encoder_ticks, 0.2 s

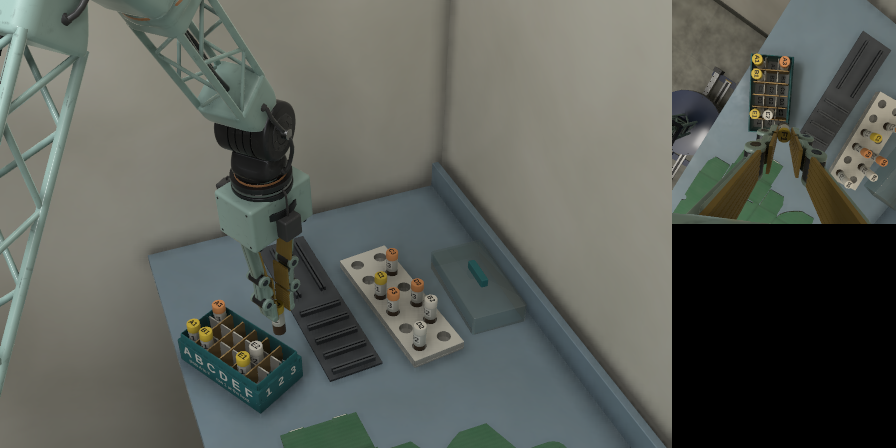R joints 48 34 116 0 29 -73, 490 -508 179, 2 -2 -100, 43 -90 3, 22. Torso joints 152. Base. Camera -511 -268 1165, 73 -25 -63, -35 -94 -3
2592,2430,3363,2047,2382,1215,22,152,0,0,2048

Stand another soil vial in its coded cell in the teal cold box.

2589,2408,3420,2053,2365,1178,18,152,0,0,2048
